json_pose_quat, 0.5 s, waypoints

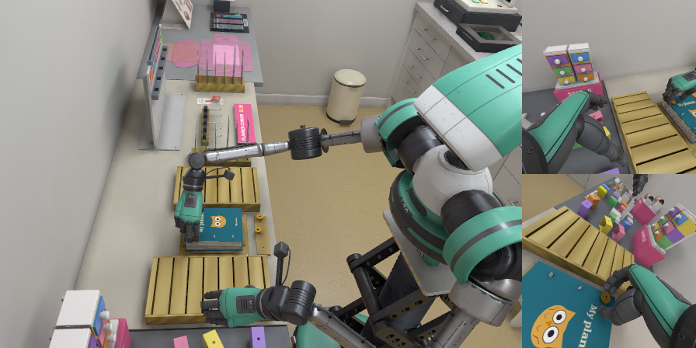R 619 -198 39, 0 0 -100, 23 97 0, 29, tips 15 25 125, 24 69 125, 7 69 126, -10 40 66, -22 39 59. L 547 114 171, 1 -56 -83, -100 0 -1, 96, tips 15 12 123, 21 -106 124, 4 -106 125, -13 -107 122, -28 -104 102. Base. Camera 640 632 1001, -18 -73 -65, -98 16 9
{"right": {"position": [0.619, -0.198, 0.039], "rotation": [0.002, 0.115, 0.993, -0.002], "gripper": 0.029, "thumb": [0.015, 0.025, 0.125], "index": [0.024, 0.069, 0.125], "middle": [0.007, 0.069, 0.126], "ring": [-0.010, 0.040, 0.066], "little": [-0.022, 0.039, 0.059]}, "left": {"position": [0.547, 0.114, 0.171], "rotation": [0.204, 0.675, -0.678, 0.209], "gripper": 0.096, "thumb": [0.015, 0.012, 0.123], "index": [0.021, -0.106, 0.124], "middle": [0.004, -0.106, 0.125], "ring": [-0.013, -0.107, 0.122], "little": [-0.028, -0.104, 0.102]}, "base": [0.000, 0.000, 0.000]}

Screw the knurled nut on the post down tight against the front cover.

{"right": {"position": [0.619, -0.199, 0.038], "rotation": [0.001, 0.136, 0.991, -0.001], "gripper": 0.018, "thumb": [0.015, 0.031, 0.125], "index": [0.024, 0.064, 0.125], "middle": [0.007, 0.063, 0.126], "little": [-0.021, 0.039, 0.060]}}
